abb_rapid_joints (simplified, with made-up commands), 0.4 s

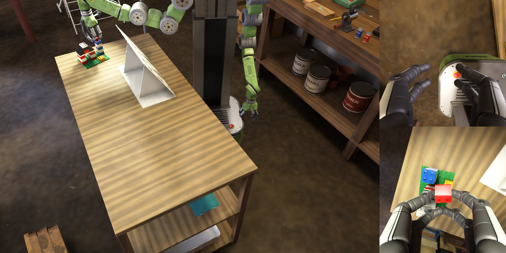R joints 95 29 66 20 116 153 -33, 31 -734 947, 1 0 -100, 60 80 0, 25, tips 19 -19 146, 18 22 146, -18 5 141, -18 -5 141. L joints 3 -20 -1 82 160 72 -113, 249 206 442, 0 0 -100, 0 -100 0, 49, tips 18 33 146, 18 -33 146, -18 -33 146, -18 33 146. Torso joints 614. Base. Camera 1634 -224 1865, -68 2 -73, 5 100 -2
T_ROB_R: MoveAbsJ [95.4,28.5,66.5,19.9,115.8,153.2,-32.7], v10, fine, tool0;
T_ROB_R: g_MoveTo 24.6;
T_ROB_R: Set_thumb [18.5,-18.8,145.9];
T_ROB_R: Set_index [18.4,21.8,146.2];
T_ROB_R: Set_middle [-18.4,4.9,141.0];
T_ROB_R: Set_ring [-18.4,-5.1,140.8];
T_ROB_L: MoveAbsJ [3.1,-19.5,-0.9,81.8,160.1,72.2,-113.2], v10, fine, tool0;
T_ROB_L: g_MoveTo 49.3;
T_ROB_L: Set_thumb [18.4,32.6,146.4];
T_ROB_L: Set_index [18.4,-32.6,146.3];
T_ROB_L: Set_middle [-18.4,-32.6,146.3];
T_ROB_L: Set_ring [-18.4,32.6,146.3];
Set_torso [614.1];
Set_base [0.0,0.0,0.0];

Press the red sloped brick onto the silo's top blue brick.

T_ROB_R: MoveAbsJ [99.7,33.2,57.6,22.2,119.7,147.9,-18.8], v150, fine, tool0;
T_ROB_R: g_MoveTo 9.7;
T_ROB_R: Set_thumb [18.5,10.6,131.1];
T_ROB_R: Set_index [18.4,-20.4,123.2];
T_ROB_R: Set_middle [-18.4,-16.2,127.9];
T_ROB_R: Set_ring [-18.4,15.9,127.7];
T_ROB_L: MoveAbsJ [3.1,-19.7,-0.8,82.1,159.9,72.5,-113.3], v10, fine, tool0;
T_ROB_L: g_MoveTo 49.8;
T_ROB_L: Set_thumb [18.4,32.9,146.5];
T_ROB_L: Set_index [18.4,-33.3,146.1];
T_ROB_L: Set_middle [-18.4,-33.3,146.1];
T_ROB_L: Set_ring [-18.4,33.3,146.1];
Set_torso [612.5];
